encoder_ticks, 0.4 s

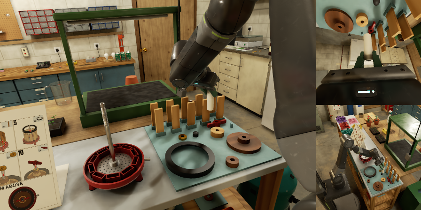R joints -9 32 100 -58 50 -67, 584 -99 206, 30 -61 -73, 90 44 0, 23. Torso joints 514. Base. Camera -14 273 471, 88 -24 -41, -29 -96 -7
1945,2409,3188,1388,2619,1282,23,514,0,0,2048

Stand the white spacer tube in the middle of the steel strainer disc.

1777,2350,3158,1476,2743,1258,0,514,0,0,2048
